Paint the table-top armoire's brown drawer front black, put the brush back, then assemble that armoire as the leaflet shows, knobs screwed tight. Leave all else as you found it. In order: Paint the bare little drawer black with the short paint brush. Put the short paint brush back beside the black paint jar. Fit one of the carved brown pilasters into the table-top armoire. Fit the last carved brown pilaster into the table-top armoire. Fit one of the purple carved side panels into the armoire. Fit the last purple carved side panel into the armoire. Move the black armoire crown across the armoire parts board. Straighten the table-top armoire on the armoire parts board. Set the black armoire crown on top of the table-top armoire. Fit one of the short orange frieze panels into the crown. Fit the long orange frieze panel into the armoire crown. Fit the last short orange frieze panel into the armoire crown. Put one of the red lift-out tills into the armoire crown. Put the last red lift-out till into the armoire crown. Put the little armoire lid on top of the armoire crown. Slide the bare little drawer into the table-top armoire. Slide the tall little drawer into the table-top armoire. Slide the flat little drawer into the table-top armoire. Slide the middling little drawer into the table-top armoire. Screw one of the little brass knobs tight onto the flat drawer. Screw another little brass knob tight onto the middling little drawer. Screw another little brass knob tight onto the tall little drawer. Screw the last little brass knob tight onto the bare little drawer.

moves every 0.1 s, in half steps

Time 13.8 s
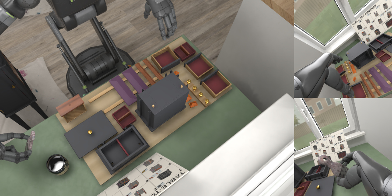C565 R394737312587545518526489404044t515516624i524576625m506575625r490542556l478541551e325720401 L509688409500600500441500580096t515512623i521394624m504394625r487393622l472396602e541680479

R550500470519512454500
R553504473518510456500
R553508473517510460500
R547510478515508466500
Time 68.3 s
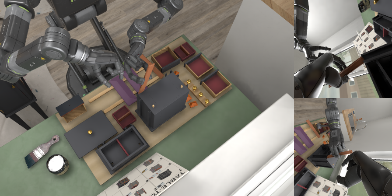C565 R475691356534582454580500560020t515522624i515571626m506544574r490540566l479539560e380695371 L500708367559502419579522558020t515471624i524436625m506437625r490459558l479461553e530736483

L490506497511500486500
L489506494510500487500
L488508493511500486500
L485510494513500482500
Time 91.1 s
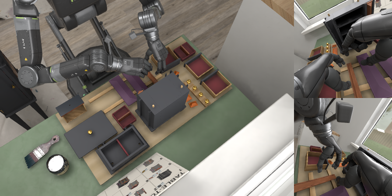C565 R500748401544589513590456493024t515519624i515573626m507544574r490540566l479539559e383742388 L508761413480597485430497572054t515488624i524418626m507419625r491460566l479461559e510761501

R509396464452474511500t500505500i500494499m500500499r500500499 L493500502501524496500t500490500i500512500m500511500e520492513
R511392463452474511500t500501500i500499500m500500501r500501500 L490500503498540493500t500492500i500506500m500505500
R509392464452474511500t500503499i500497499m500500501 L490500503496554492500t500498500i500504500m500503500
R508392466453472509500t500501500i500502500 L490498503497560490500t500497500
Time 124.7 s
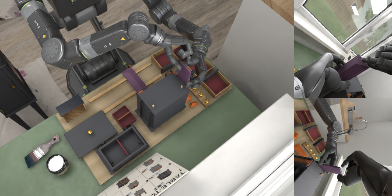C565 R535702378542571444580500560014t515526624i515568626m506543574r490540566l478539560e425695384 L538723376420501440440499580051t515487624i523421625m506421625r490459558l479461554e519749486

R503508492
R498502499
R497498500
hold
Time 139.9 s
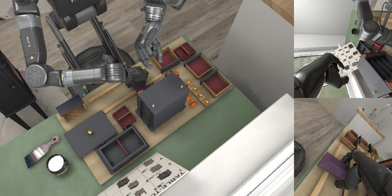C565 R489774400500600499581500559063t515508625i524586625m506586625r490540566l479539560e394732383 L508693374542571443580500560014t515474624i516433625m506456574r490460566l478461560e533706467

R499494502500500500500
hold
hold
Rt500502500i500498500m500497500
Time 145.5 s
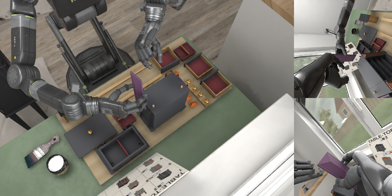C565 R495702349578507563563482424051t515513624i523579625m506579625r490542557l479539553e381728380 L508693374542571444580500560014t515474624i516433625m506456574r490460566l478461560e533706467

R520514497511510496500e508512506
R509514502e505510506
R502504504e503504502 L499496502
hold
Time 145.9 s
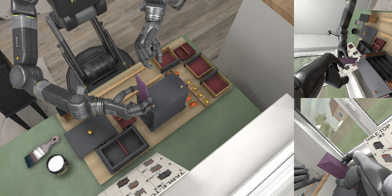C565 R498704349581502559559485421051t515513624i523579625m506579625r490542557l479539553e382730381 L508693374542571443580500560014t515474624i516433625m506456574r490460566l478461560e533706467

hold
hold
hold
hold
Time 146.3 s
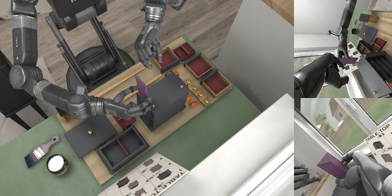C565 R497704349581502559559485421051t515513624i523579625m506579625r490542557l479539553e382730381 L508693373542571443580500560014t515474624i516433625m506456574r490460566l478461560e532706467

R500496503
R502496504
hold
hold
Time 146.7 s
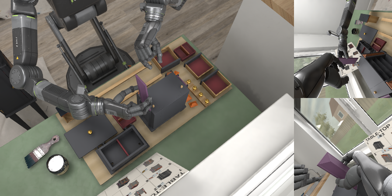C565 R498704349581502559559485421051t515513624i523579625m506579625r490542557l479539553e382730381 L508693373542571443580500560014t515474624i516433625m506456574r490460566l478461560e532706467

hold
R499504504
R499514504
R501518506
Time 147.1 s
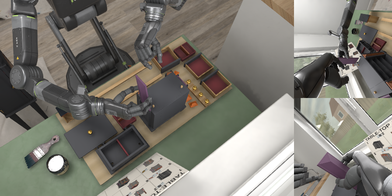C565 R498706349581502559559485421051t515513624i523579625m506579625r490542557l479539553e382731381 L508693374542571443580500560014t515474624i516433625m506456574r490460566l478461560e532706467

R502514504
R505508506
R506502509
R500498513
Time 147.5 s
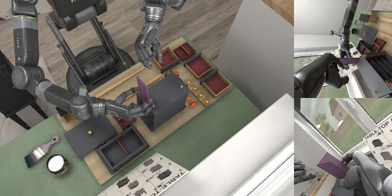C565 R498708350581502559559485421051t515513624i523579625m506579625r490542557l479539553e382732382 L508693373542571443580500560014t515474624i516433625m506456574r490460566l478461560e532706467

R494498515
R494502508503502502500
R500504500506502505500
R504506495508500506500
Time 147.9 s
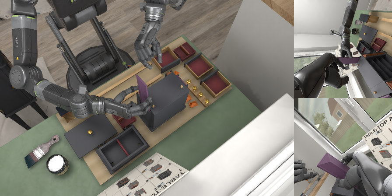C565 R498709351581502559558487420051t514513624i523579625m506580625r490542557l479539553e380732382 L508693374542571443580500560014t515474624i516433625m506456574r490460566l478461560e532706467

R504508495508500506500
R504510495508500506500
R505508494510500507500
R505508494508500509500
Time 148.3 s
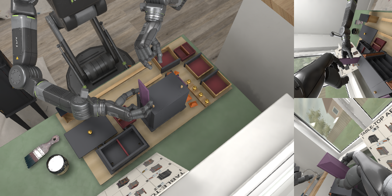C565 R499712349581502559559496419051t514513624i523579625m506580625r490542557l479539553e381730381 L508693373542571443580500560014t515474624i516433625m506456574r490460566l478461560e532706467

R504506495507500508500
R503504500505500504500
hold
hold
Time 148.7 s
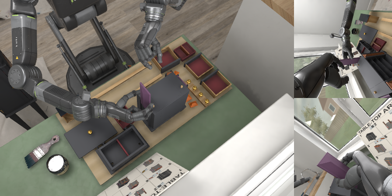C565 R499713348581502559559501419051t515513624i523579625m506580625r490542557l479539553e381729380 L508693373542571443580500560014t515474624i516433625m506456574r490460566l478461560e532706467

hold
R500520503 L484504478
R500542503499500502500 L468512453
R499552502 L453516432
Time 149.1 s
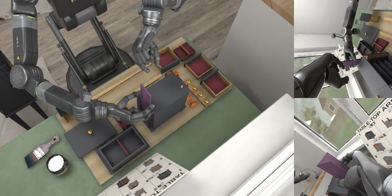C565 R500718348581503559559501419051t515513624i523579625m506580625r490542557l479539553e382732382 L505694369542571444580500560014t515474624i516433625m506456574r490460566l478461560e529705463

R497540500 L451514425
R500524503 L461518435
R500506503e500498500 L477524450
L497524468
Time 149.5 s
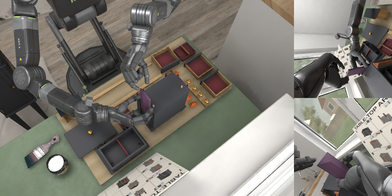C565 R499724348581503559559501419051t515513624i523579625m506580625r490542557l479539553e382734383 L496699355542571444580500560014t515474624i516433625m506456574r490460566l478461560e520704455

L510522480
L514520488
L511516488
L506508495
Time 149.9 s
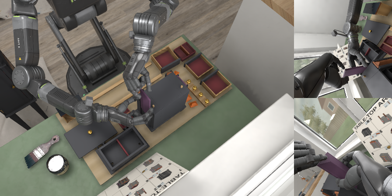C565 R499724348581503559559501419051t515513624i523579625m506580625r490542557l479539553e382734383 L499703350542571444580500560014t515474624i516433625m506456574r490460566l478461560e519705454

hold
L500498503
hold
hold
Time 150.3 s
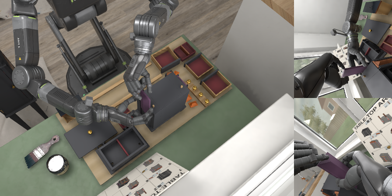C565 R499724348581503559559501419051t515513624i523579625m506580625r490542557l479539553e382734383 L499704350542571443580500560014t515474624i516433625m506456574r490460566l478461560e519705454

hold
hold
L501496506
hold
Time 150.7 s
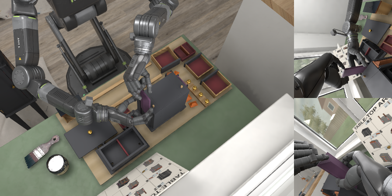C565 R499724348581503559559501419051t515513624i523579625m506580625r490542557l479539553e382734383 L499704350542571443580500560014t515474624i516433625m506456574r490460566l478461560e519705454

L502496504
hold
hold
hold
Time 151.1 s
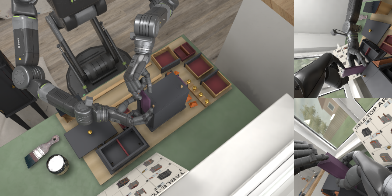C565 R499724348581503559559501419051t515513624i523579625m506580625r490542557l479539553e382734383 L499704350542571443580500560014t515474624i516433625m506456574r490460566l478461560e519705454

Lt500495500i500504500
hold
Li500504500
Lt500496500i500505500
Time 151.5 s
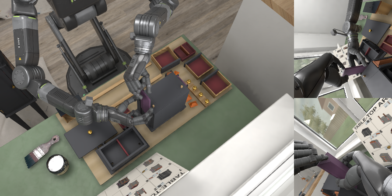C565 R499724348581503559559501419051t515513624i523579625m506580625r490542557l479539553e382734383 L499704350542571443580500560008t515470624i516437625m506456574r490460566l478461560e519705454

Li500505500
Lt499497500i500505500
Lt499496500i500505500
Lt500496500i501505500
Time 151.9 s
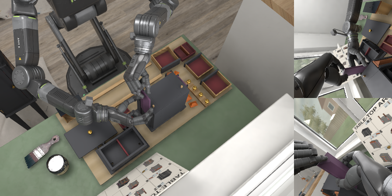C565 R499724348581503559559501419051t515513624i523579625m506580625r490542557l479539553e382734383 L499704350542571443580500560002t515466624i516442626m506456574r490460566l478461560e519705454

Lt500496500i501506500
Lt500496500i500500499
Lt500498499i500504498
Lt501493498i501508497m500500497r500500498l501500498
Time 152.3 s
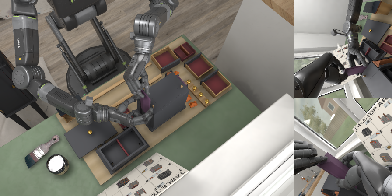C565 R499724348581503559559501419051t515513624i523579625m506580625r490542557l479539553e382734383 L499704350542571443580500560000t515463625i516443626m506456574r490460566l478461560e519705454

Lt501493497i502511497r500500497
Lm500500497l501500497
Lt501492498m500500497r500500497l501500497
Lm500500497r500500497
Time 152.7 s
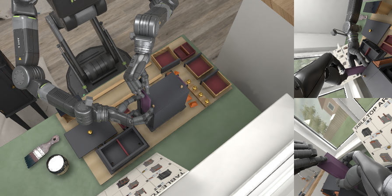C565 R499724348581503559559501419051t515513624i523579625m506580625r490542557l479539553e382734383 L499704350542571443580500560000t515463624i516445626m506456571r490460563l479461557e519705454

Lm500500497r500500497l501500498
Lm500500497r500500497l500500498
hold
Lm500500497r500499497l500500498
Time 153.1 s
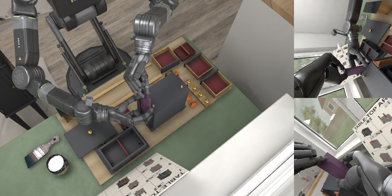C565 R499724348581503559559501419051t515513624i523579625m506580625r490542557l479539553e382734383 L499704350542571443580500560000t515463624i516445626m506456567r490460560l479461554e519705454

hold
Rt501511499i500494500m500494499l500499501 Lm500500497l500499498
Rt500504500i500498500m500498500l500500501 Lr499499498
Rt500499500i500501500m500501500l500501500
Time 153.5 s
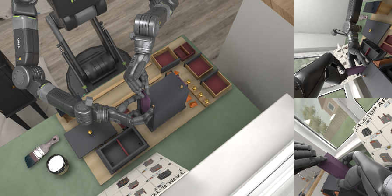C565 R499724348581503559559501419052t514513624i524580625m506580626r490542557l479538554e382734383 L499704350542571443580500560000t515463624i516445626m506456564r490459557l479460552e519705454

Rt500499500i500501500m500501500l500501500 Lm500499498l500499499
Rt500498500i500502500m500502500 Lr500498499
Rt500498500i500503500m500503500
Rt500495500i500506500m500506500r500499501l501500501
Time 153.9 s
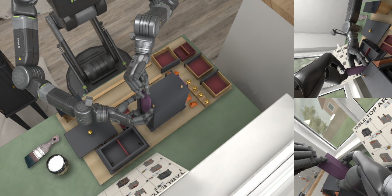C565 R499723348581503559559501419057t514510624i524582625m506582626r490542557l478539553e382734383 L499704350542571444580500560000t515463625i517446626m506455562r490457556l478459551e519705454

Rt501495500r500500502l501499502
Rt501497500r500499506l501499503
Rl500501504
Rr500500504l500501503
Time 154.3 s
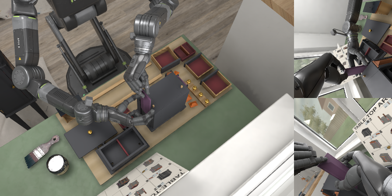C565 R499723348581503559559501419066t515506624i524587625m506587626r490541562l479538556e382734383 L499704350542571443580500560000t516463625i517446626m506455562r490457556l478459551e519705454

Rr500500502l500501503
R497498500r500500502
R477494488
R455490471r500500502 L500502503
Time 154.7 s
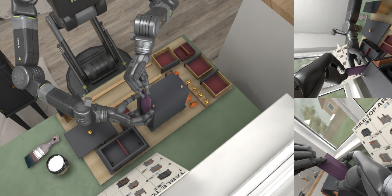C565 R498723347581503559559501419066t515506624i524587625m506587626r490541565l478539559e381734383 L499704350542571443580500560000t516463625i517446626m506455562r490457556l478459551e519705454

R440482457 L499522504
R437476455 L499546504
R449478464 L502562504
R467484477 L502562504
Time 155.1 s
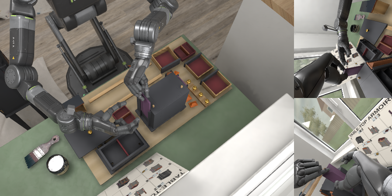C565 R485720338581503559559501419066t515506624i524587625m506587626r490541566l478539559e376732382 L499712350542571443580500560000t516463625i517446626m506455562r490457556l478459551e519711456

R483490490 L502558504
L500550503
L500538503
L499524504
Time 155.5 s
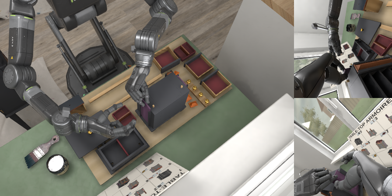C565 R483719336581503559559501419066t515506624i524587625m506587626r490541566l478539559e375731382 L499724350542571443580500560000t516463625i517445626m506455562r490457556l478459551e519718458

L499510504
hold
hold
hold
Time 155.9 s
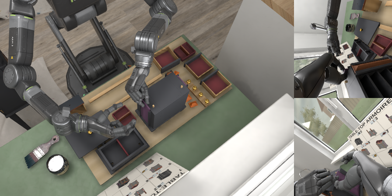C565 R483719336581503559559501419066t515506624i524587625m506587626r490541566l478539559e375731382 L499725350542571443580500560000t514463624i516445626m506455562r490457556l478459551e519718459

hold
R499512494492498501500t500506500i500494500m500494500 Lt501496499i500504499
R498528486480496503500t500512500i500488500m500489500 Lt501500500i500501500
R499534484468492506500t500512500i500488500m500488500 Lt500501500i500499500
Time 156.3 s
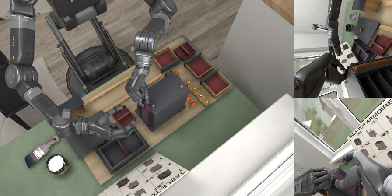C565 R483722335580507560560496420056t515511624i524582625m506582626r490541566l478539559e377732382 L499725350542571443580500560000t513464624i516444626m506455562r490457556l478459551e519718459

R500530487455488506500t500511500i500488500m500487500 Lt500502500i500499500
R498524489448484506500t500509500i500495500m500494500 Lt501503500i500498499
R499524492445482506500t500502500i500495500m500495500 L503496502t501504500i500497499
R499522494444482508500t500503500 L501474506t502508500i499493499m500501504r500501504l500500502
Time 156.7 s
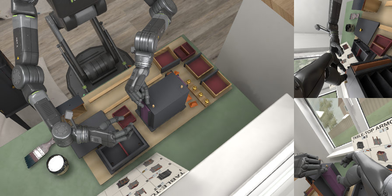C565 R482730332572532561569473433033t515523624i524571625m506571626r490541566l478539559e385729380 L499725350542571443580500560001t513465624i516443625m506455562r490457556l478459551e519718459

R498520496444482508500m500497499 L497448508t503508500l500501503
R497516498446482509500t500507499i500497500m500496499r500500498l501500499 L492432511t501503500m500501508r500502507l501503504
R496518499446480509500t500501500i500499500m500499500r500499500l501500500 L492436517t500499500m500500505r500500504l501501505
R496518499446480509500i500501500m500501500e521466488 L503454522500498507500t500498500r500499503
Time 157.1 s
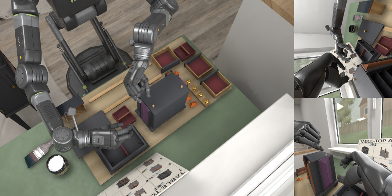C565 R481735330562559552579455458026t515526624i524568625m506567625r490541565l479539559e391723378 L498713352542571443580500560010t515471624i515437625m506456569r490459562l479461556e520713457

R497518498446478509500l500500501e519466492 L518470529499494514500m500500502r500500502l500500503
R495516496444478511500t500499500i500501500 L542482544497486528500m500500502l500500502
R496518499444478511500 L558486559494480538500m500500502
R494516501447478510500 L571486569493476545500m500500502r500501501l500500501
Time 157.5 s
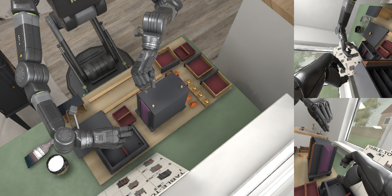C565 R480741328550581533586451490030t515524624i524569625m506569625r490540566l479539560e393718376 L505709360534576445573515566009t515470624i515436625m506456572r490459564l479461559e526716464

R493518500447478510500 L575486570495474549500m500500502r500501501
R493518500447476510500 L575490564495472549500m500500502
R492518497446476512500 L574490561494472551500r500500501
R492518497448476513500 L572490557494472551500r500500501
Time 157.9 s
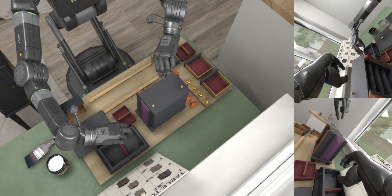C565 R478746326539592506589460522030t515524624i524569625m506569625r490540566l479539560e393716376 L520707373515583447549541577009t515470624i515436625m506457574r490460565l478461559e533725476

R492520497448476513500 L573490556495470549500
R491522498449476511500 L569492552497470548500
R490524497449476511500 L570492550498470549500
R491524496454478511500 L570490550498470549500
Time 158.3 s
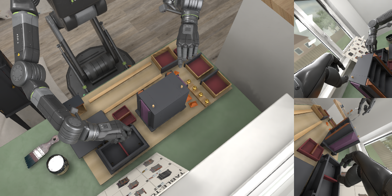C565 R476751324532592478585482549030t515524624i524569625m506569625r490540566l479539560e389717376 L534706384496584446514554583009t515470624i515436625m506456574r490460566l478461559e535731487

R494524495463482509500e487500500 L571490552499470547500
R497524498472488507500 L570490550500472540500
R497518498481492506500 L565490547500476533500
R497512500 L549490537500486520500
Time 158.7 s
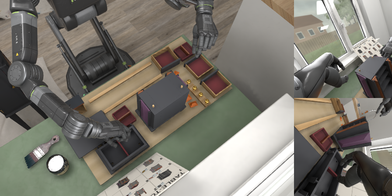C565 R475756322530587461580499560030t515524624i524569625m506569625r490540566l479539560e387718376 L549704394482580443480553582009t515470624i515436625m506456574r490460566l478461559e537733494

R497502500497498500500 L535492527500494510500
L518494513
hold
hold
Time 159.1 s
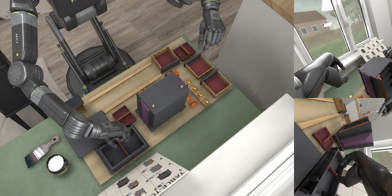C565 R475756322530587460580500560030t515524624i524569625m506569625r490540566l479539560e387718376 L553703397480580443476552582009t515470624i515436625m506456574r490460566l478461559e538732496

hold
hold
hold
hold
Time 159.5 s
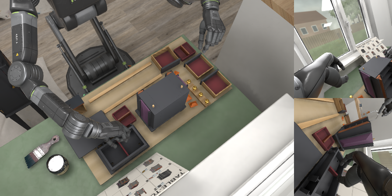C565 R475756322530587460580500560030t515524624i524569625m506569625r490540566l479539560e387718376 L553703397480580443476552582009t515470624i515436625m506456574r490460566l478461559e538732496

hold
hold
R501520498
R504540495
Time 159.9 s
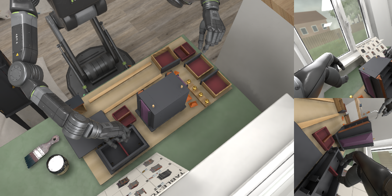C565 R475758322530587460580500560030t515524624i524569625m506569625r490540566l479539560e387718376 L553703397480580443476552582009t515470624i515436625m506456574r490460566l478461559e538732496

R505548496 L499500502
R505540496
R502536497
R502528497
